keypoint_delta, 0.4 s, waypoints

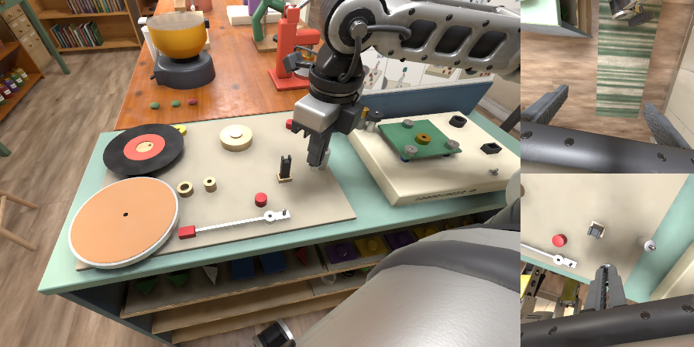R 97 287 300, 0 100 0, 66 0 75, 6. L -430 183 -52, 0 100 0, 3 0 -100, 110. Base. Head -32 48. Camera 394, 0 74 67, 100 0 0

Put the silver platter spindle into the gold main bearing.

R655483545505500503498500496 L500500500499500500499500500 B500500500 E501500
